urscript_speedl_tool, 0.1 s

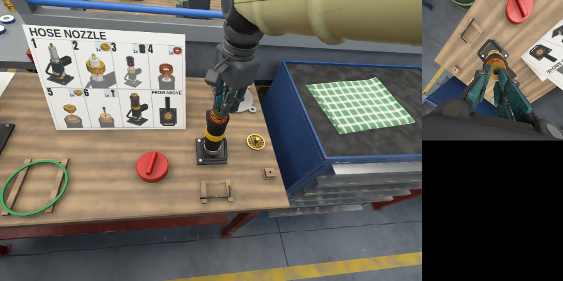R 80 369 347, 2 100 0, -54 1 84, 17. Camera 599, 10 84 54, 99 -11 0

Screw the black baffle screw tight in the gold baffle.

speedl(in_tool([-0.001, 0.027, 0.004, 0.03, -0.01, -1.94]), a=5)
rq_move(217)
